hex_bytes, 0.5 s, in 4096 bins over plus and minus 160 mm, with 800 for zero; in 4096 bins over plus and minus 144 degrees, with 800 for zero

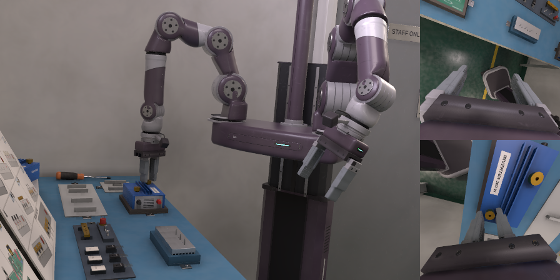R -179 352 1540, -1 100 0, -68 -1 -73, 28. L 251 215 1007, -43 90 5, -41 -25 88, 94. Base. Camera 431, 1 14 99, 100 -7 0

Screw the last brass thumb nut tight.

8007FC7F580080148AB44800800800800800800000800800800
